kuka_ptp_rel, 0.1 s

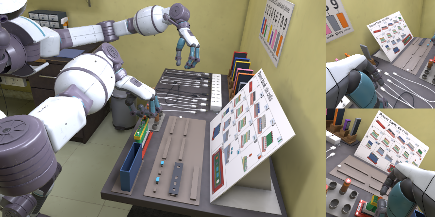R joints 126 28 -84 124 51 -103 97, 667 36 91, 9 -2 -100, 99 -13 9, 2, tips 24 42 133, 27 75 136, 9 54 93. L joints 114 70 -59 87 109 -77 -9, 757 438 169, -17 -25 -95, -85 53 1, 34, tips 21 -31 153, 30 -85 155, 6 -85 154. Torso joints 274. Base. Camera 855 -712 578, -14 86 -50, 98 18 4

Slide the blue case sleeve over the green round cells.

R: PTP_REL {A1 0.22, A2 2.72, A3 1.08, A4 0.57, A5 1.31, A6 2.38, A7 -2.61}
R: GRIP(8.6)
R: SET_thumb({thumb_x 0.0, thumb_y -3.0, thumb_z 0.0})
R: SET_index({index_x 0.0, index_y 3.0, index_z 0.0})
L: PTP_REL {A1 0.20, A2 0.04, A3 -0.39, A4 3.05, A5 -1.89, A6 1.51, A7 3.93}
L: GRIP(37.7)
SET_torso({t1 -1.3})
